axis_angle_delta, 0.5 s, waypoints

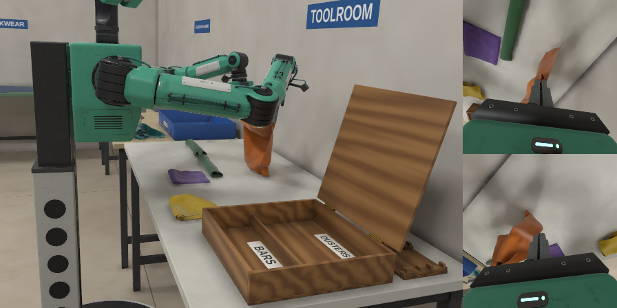R 651 17 1107, -4 20 -98, -36 -92 -17, 2. L 602 255 1105, 8 -20 -98, 96 26 2, 2. Base. Camera 31 -1516 1378, 28 93 -24, 96 -28 4

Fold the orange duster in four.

right position: 3.5 -2.7 5.7; rotation: -0.48 0.38 0.79 6.3; gripper: 0.3
left position: -2.7 -3.8 4.7; rotation: -0.02 -0.01 1.00 16.8; gripper: 0.0
